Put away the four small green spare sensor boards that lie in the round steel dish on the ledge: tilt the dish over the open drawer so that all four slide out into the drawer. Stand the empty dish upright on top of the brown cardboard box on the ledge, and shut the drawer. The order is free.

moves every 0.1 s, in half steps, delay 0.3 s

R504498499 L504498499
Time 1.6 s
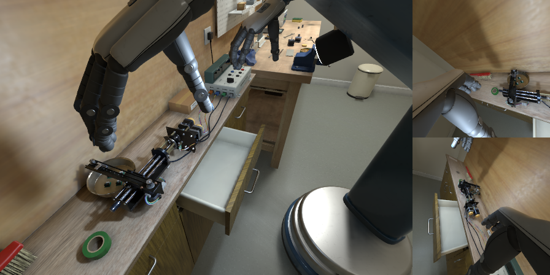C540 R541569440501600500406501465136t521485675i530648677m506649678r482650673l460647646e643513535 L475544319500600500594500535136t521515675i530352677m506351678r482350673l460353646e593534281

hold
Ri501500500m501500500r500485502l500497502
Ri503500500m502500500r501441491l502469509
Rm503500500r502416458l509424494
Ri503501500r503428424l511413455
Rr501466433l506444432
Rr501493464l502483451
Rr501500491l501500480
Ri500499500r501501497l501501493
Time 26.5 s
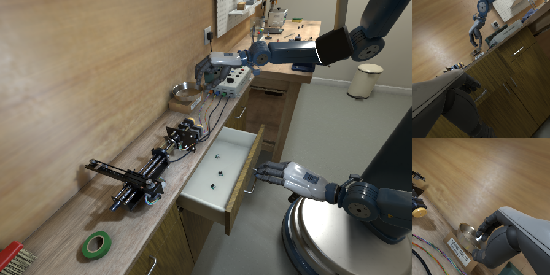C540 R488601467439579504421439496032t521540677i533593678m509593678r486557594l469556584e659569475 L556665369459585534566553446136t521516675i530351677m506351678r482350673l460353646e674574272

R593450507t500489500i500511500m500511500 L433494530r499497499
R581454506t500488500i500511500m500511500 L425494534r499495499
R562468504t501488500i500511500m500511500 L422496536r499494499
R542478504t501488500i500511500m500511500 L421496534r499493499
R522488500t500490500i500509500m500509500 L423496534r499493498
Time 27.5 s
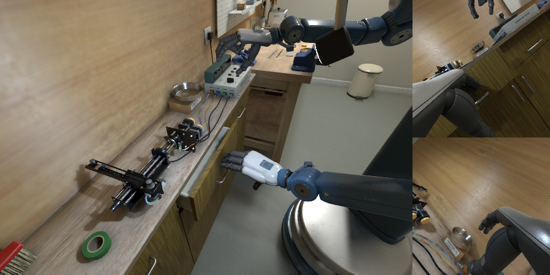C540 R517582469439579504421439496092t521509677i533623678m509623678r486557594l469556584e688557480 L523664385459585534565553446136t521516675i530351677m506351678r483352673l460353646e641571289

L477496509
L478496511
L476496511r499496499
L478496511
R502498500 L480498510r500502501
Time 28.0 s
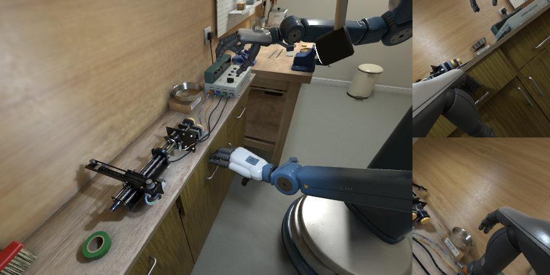C540 R517582470439579504421439496094t521509677i533623678m509624678r486557594l469556584e688556480 L512663389459585534566553446136t521516675i530351677m506351678r482349672l460353646e630568297

L483498508r501504501
L489498506r500501500
hold
L498502500r498494499
Lr498493499
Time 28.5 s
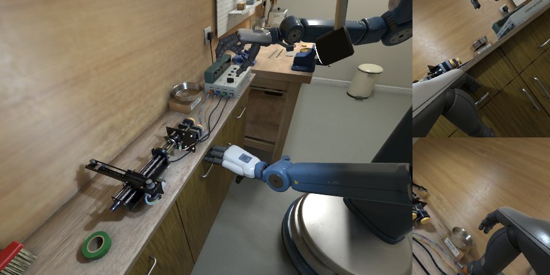C540 R517582470439579504421439496094t521509677i533623678m509624678r486557594l469556584e688556480 L506663392458584534565554446136t521516675i530351677m506351678r483353673l460353646e624566302

L498502500499502496500r497492499
Lr497491499
L498500502r497490498
Lr496489498
Lr496488497
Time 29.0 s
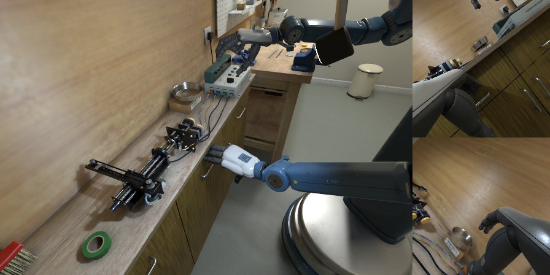C540 R517582470439579504421439496094t521509677i533623678m509624678r486557594l469556584e688556480 L506663392457584534564555446136t521516675i530351677m506351678r484355673l460353646e624565303

Lr496487497
Lr496487497
Lr495486496
L502498498r495485496
L510498490
L526494476r495486496
L542490465
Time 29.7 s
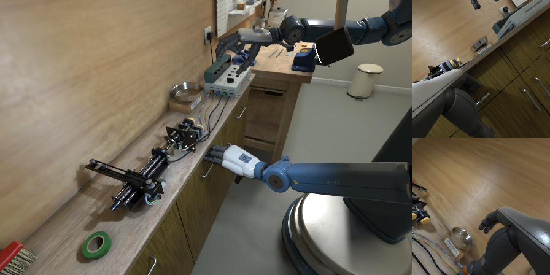C540 R517582470439579504421439496094t521509677i533623678m509624678r486557594l469556584e687556480 L506663392457584534564555446136t521516675i530351677m506351678r483354674l460353646e624566303

L558490453r500498499
L563492448r503508502
L563494448r504510503
L556494456r503509502
L546496464
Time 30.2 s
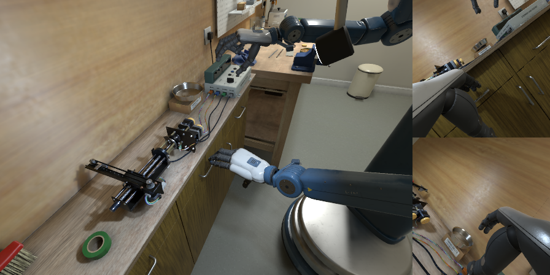C540 R517582470439579504421439496094t521509677i533623678m509624678r486557594l469556584e688556480 L515662384459585533565553446136t521516675i530351677m506351678r479340670l460353646e632569292

L533496473
L521498483
hold
hold
hold
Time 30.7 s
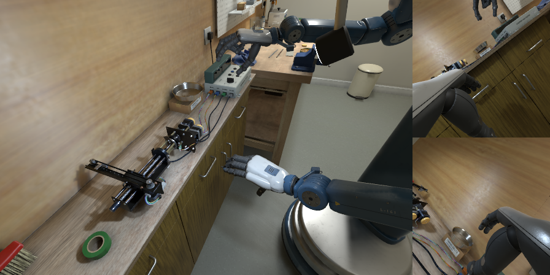C540 R517582470439579504421439496094t521509677i533623678m509624678r486557594l469556584e688556480 L527661375459585534565553446136t521516675i530351677m506351678r482350672l460353646e645571279

hold
hold
hold
hold
hold
